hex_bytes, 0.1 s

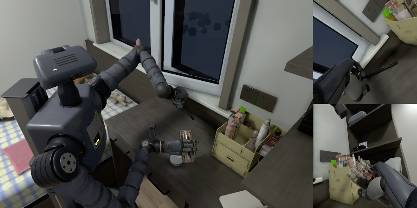R 171 751 731, 88 34 34, 48 -64 -60, 36, tips 15 21 125, 20 82 127, 4 63 125, -13 76 122, -28 82 109. L 137 671 953, 7 93 35, -81 26 -53, 0, tips 18 -36 106, 19 -55 108, 6 -45 62, -10 -43 56, -22 -42 50. Base. Camera 880, 0 57 82, 100 0 0

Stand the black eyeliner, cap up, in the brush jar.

800800800800800800C7280080080080080080080080080080083680980080080085A8276C886278C99DFF0800800800800800800800800800800800800800800800800800800
